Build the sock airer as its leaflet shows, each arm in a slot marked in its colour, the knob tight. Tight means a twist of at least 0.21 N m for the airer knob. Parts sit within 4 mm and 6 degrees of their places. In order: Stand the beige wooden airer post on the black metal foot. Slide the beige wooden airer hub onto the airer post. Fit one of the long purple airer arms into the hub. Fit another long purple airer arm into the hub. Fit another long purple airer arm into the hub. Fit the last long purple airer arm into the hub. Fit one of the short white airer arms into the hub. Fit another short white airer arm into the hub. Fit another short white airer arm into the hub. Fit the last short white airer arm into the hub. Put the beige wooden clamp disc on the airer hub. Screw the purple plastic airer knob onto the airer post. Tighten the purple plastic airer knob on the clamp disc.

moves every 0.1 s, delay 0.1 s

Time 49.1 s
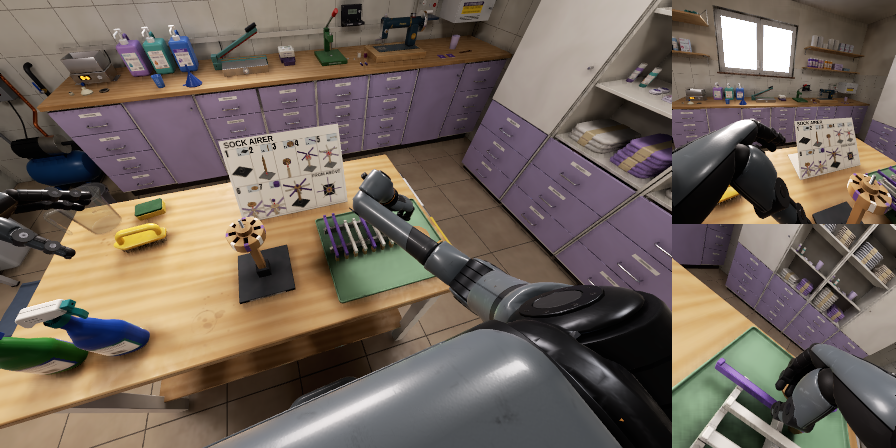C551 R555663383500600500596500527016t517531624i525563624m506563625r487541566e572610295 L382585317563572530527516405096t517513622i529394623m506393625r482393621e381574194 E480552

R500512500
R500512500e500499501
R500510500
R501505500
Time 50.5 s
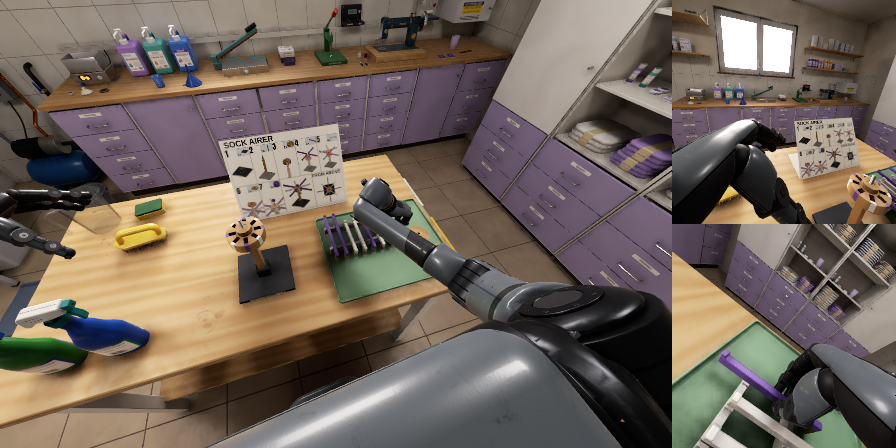C551 R555668383500600500596500526009t516533624i524557625m506558625r487541566e571610295 L382585317563572530527516405096t517513622i529394623m506393625r482393621e381574194 E480552

Rt502518495i500496498m500492497r500500497
Rt502518494i499493497m500491496
Rr500500497
Rr500500497
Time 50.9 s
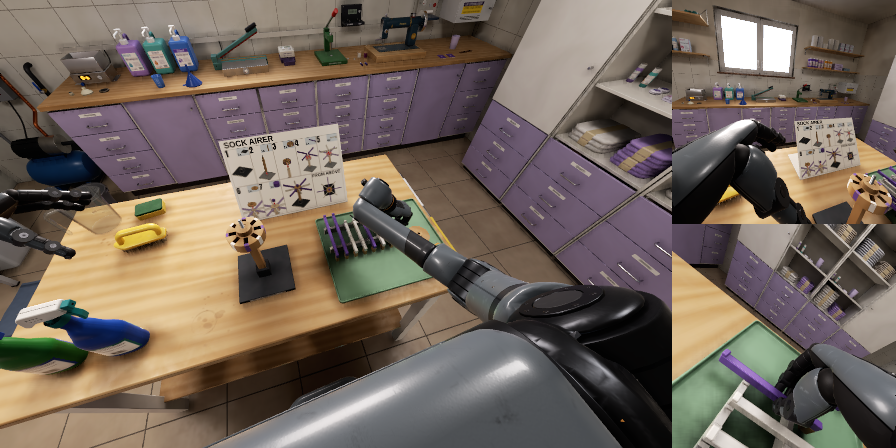C551 R555668383500600500596500526005t516536624i524558624m506557625r487541564e571610295 L382585317563572530527516405096t517513622i529394623m506393625r482393621e381574194 E480552

Rm500490495
Rr500500497
hold
Rr500500497
R500498500
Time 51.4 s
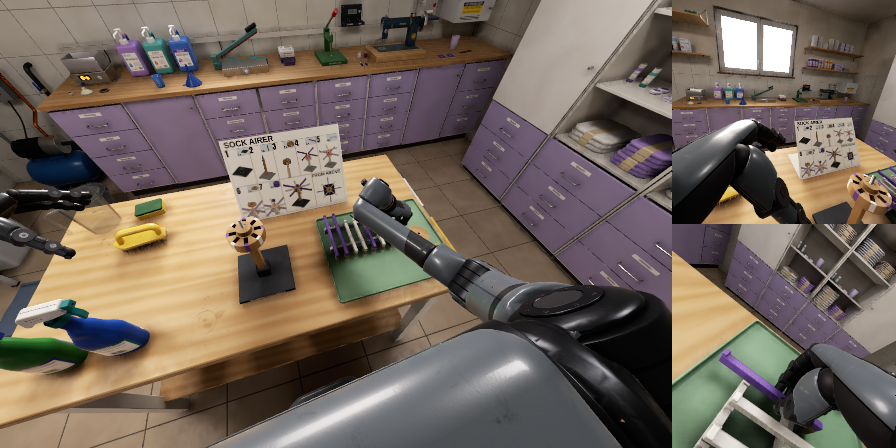C551 R555668383500600500596500527005t516536624i524558624m506557625r487541560e571610295 L382585317563572530527516405096t517513622i529394623m506393625r482393621e381574194 E480552

R500490500
R500480500r500501498
R496468499500498500500
R490461496500496500500
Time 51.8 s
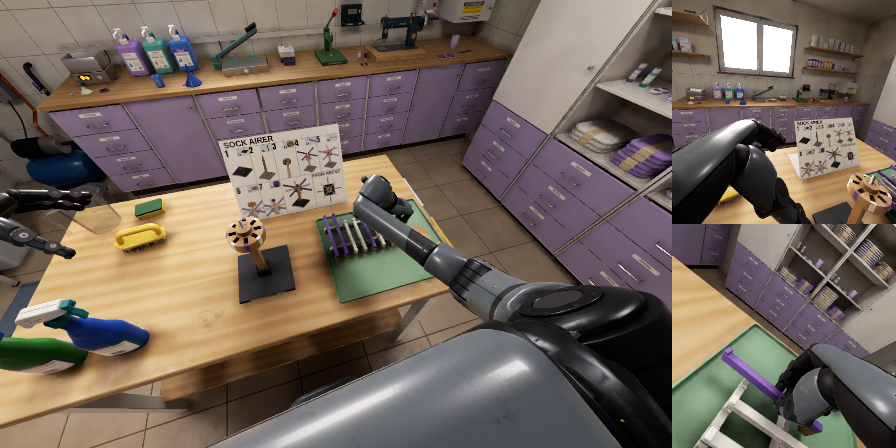C551 R555663383500600500596500527005t517536624i524558624m506557625r487541557e573609295 L382585317563572530527516405096t517513622i529394623m506393625r482393621e381574194 E480552

R476463490500492499500t502516495r500502499
R463470485500487499500e500500500
R456475483500484500500e498501501
R455476483499484500500e495501502
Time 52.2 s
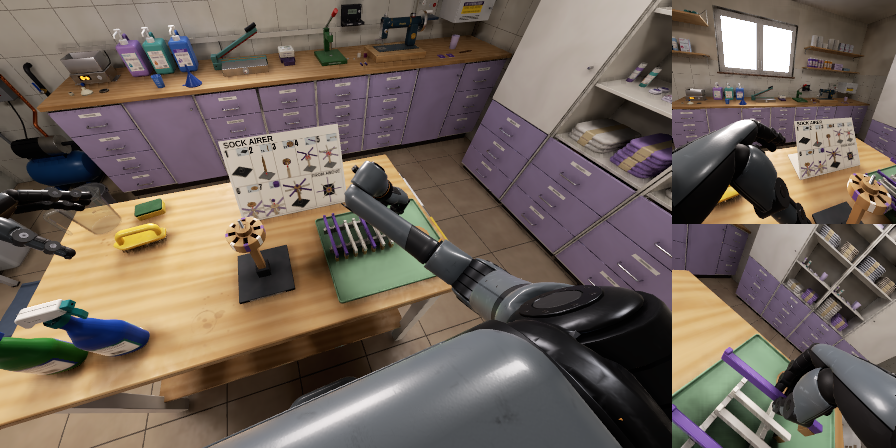C551 R543648378501600501591499541005t517536624i524558624m506557625r486543556e573609295 L382585317563572530527516405096t517513622i529394623m506393625r482393621e381574194 E480552

R455476483499485500500e491501504
R455476483500485501500e490499505
R456476483500484501500
R456476483500484500500e482502503
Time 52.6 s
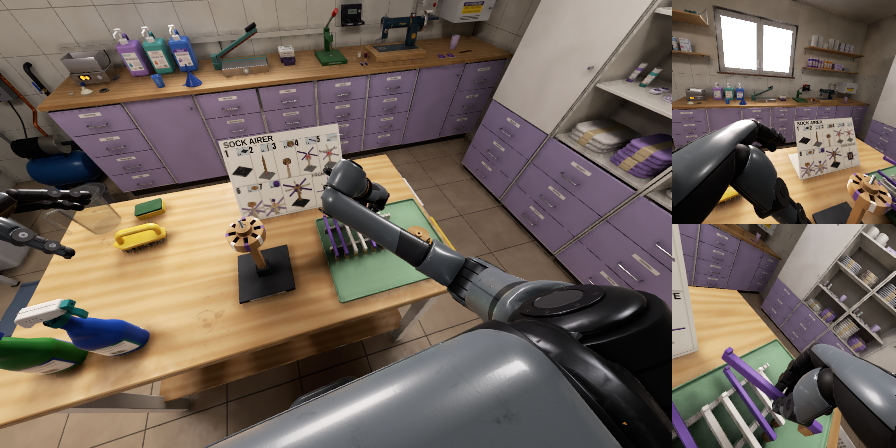C551 R521636370500600500578500563005t517536624i524558624m506557625r486543556e569609297 L382585317563572530527516405096t517513622i529394623m506393625r482393621e381574194 E480552

R460478485500486500500e464515490
R465481486499488500500e456520481
R466483486499488500500e458515482
R462479485500486500500e461508487
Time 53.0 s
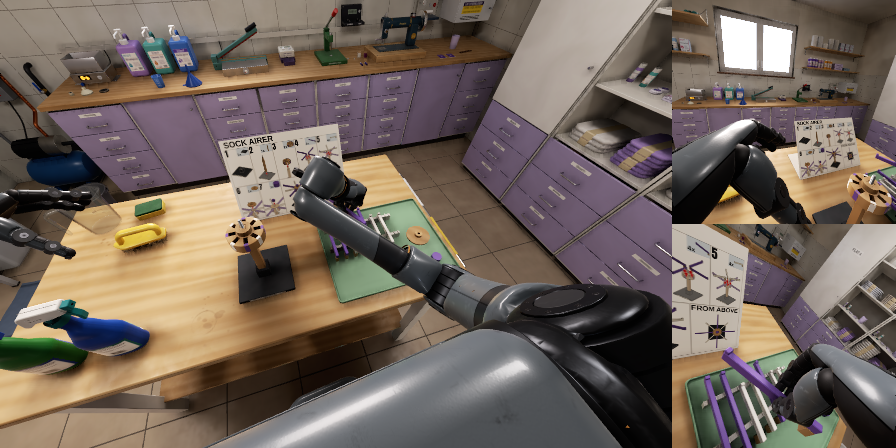C551 R507629364500600500565500576005t517536624i524558624m506557625r486543556e553615292 L382585317563572530527516405096t517513622i529394623m506393625r482393621e381574194 E480552

R458477484500485500500e462504490
R456476483500485500500e463500493
R456476482500485500500e466497494
R456476482500484501500e468494496
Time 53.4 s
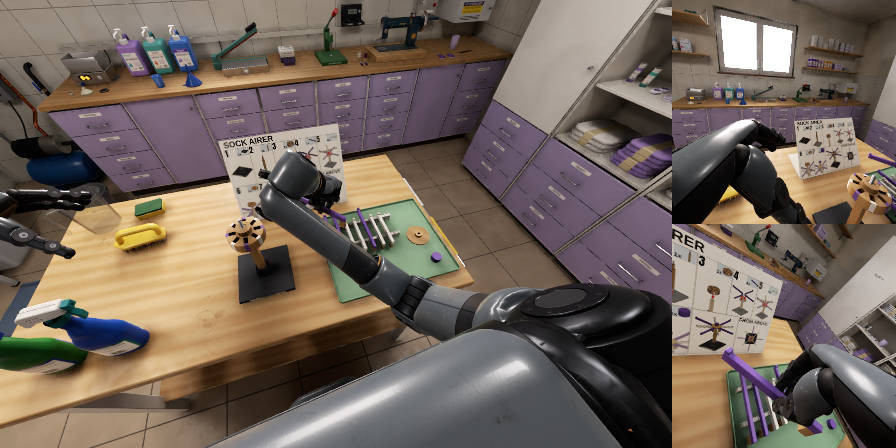C551 R488619358500600500547500588005t517536624i524558624m506557625r486543556e537615289 L382585317563572530527516405096t517513622i529394623m506393625r482393621e381574194 E480552

R455476483500484501500e470492498
R456476483500484500500e470490500
R456476483500484500500
R456476483500484501500
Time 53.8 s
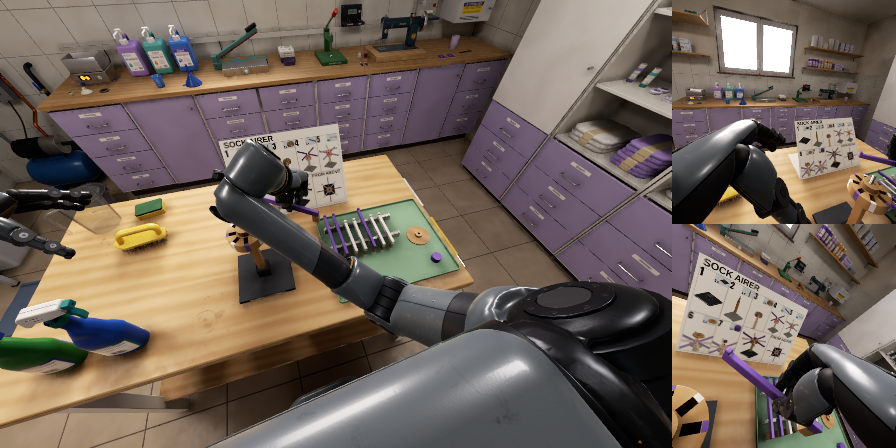C551 R469608350500600500525500597005t517536624i524558624m506557625r486543556e524611289 L382585317563572530527516405096t517513622i529394623m506393625r482393621e381574194 E480552

R455477482500484501500e477484507
R454480482500484500500t501515494e483481514
R453483482500484501500e488478522
R452488482500484501500e491476525
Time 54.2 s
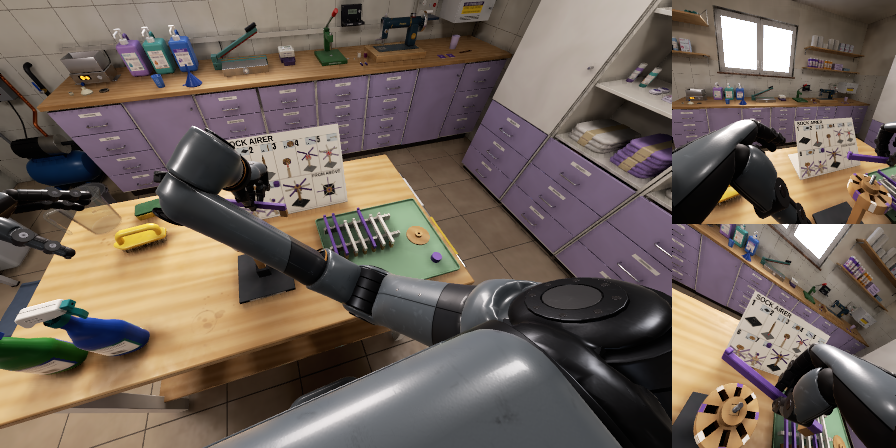C551 R447598342500600500498500600005t517536623i524558624m506557625r486543556e517603295 L382585317563572530527516405096t517513622i529394623m506393625r482393621e381574195 E480552

R452493481500484501500e491474524
R453497482500485501500e491472522
R458501483499487501500e492474518
R468507487499490501500e495480514
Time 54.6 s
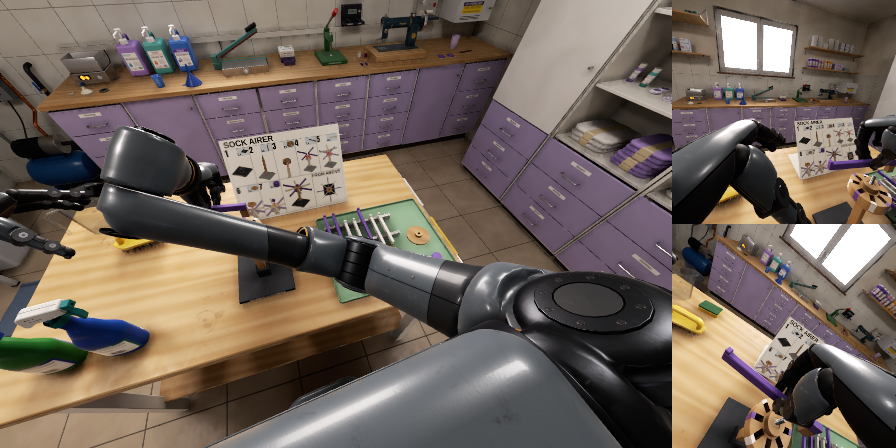C551 R429597335500600500479500598005t517536623i524558624m506557625r486543556e512591304 L382585317563572530527516405096t517513622i529394623m506393625r482393621e381574194 E480552

R479513492500493501500e500488510
R490518497e506495509
R498521500499499501500e510498509
R501520500e510498509
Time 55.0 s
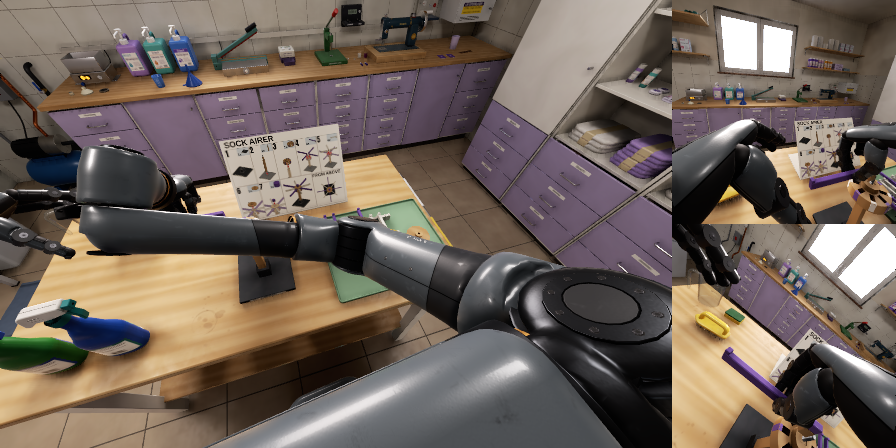C551 R421604332500600500470500595005t517536623i524558624m506557625r486543556e514588308 L382585317563572530527516405096t517513622i529394623m506393625r482393621e381574194 E480552

R501515500e508497508
R500508500
hold
hold
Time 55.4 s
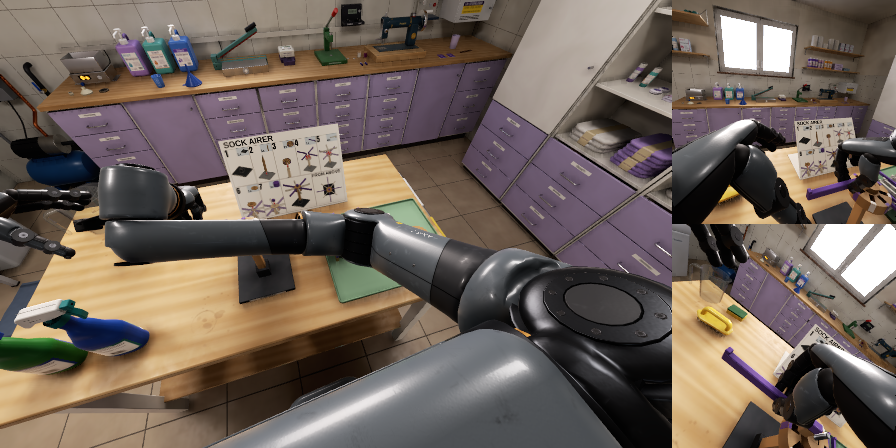C551 R421608332500600499470501595005t517536623i524558624m506557625r486543556e515587310 L382585317563572530527516405096t517513622i529394623m506393625r482393621e381574194 E480552

hold
hold
R501502500502498501500e504499503
R501505499503497501500e508498506
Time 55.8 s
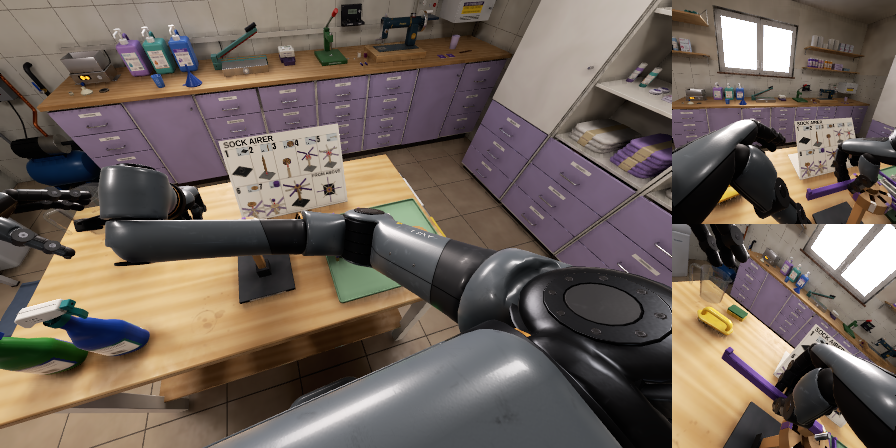C551 R421608332499600500469500595005t517536623i524558624m506557625r486543556e516587310 L382585317563572530527516405096t517513622i529394623m506393625r482393621e381574194 E480552

R501507499503497501500e508497507
R501507500503497501500e507498506
R501505500e505499504
hold
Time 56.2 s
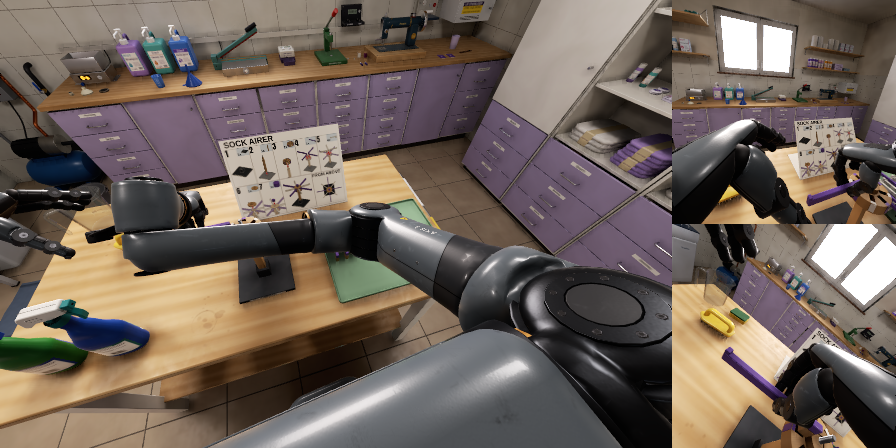C551 R421611332498600504466495594005t517536623i524558624m506557625r486543556e519586313 L382585317563572530527516405096t517513622i529394623m506393625r482393621e381574194 E480552

hold
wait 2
R500502501
R500504501e501496503
R500505501e501493505
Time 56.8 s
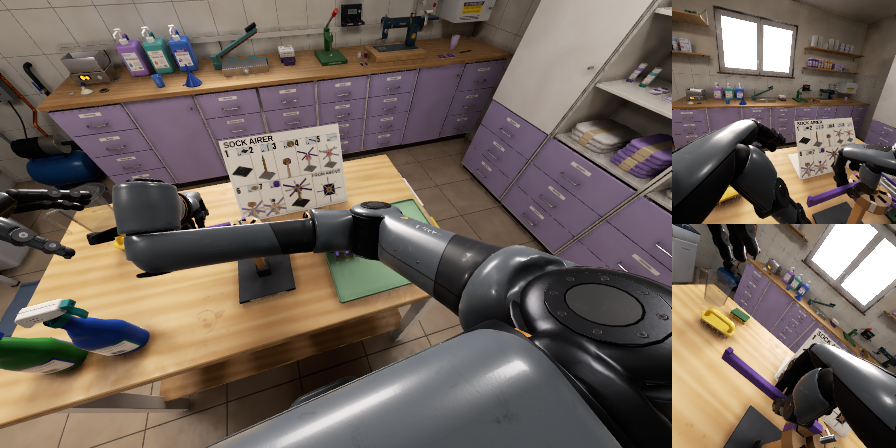C551 R421612332498600504466496594005t517536623i524558624m506557625r486543556e519586313 L382585317563572530527516405096t517513622i529394623m506393625r482393621e381574194 E480552

R500504501t500515495i499492497e501493505
R500503500e500496503
hold
hold
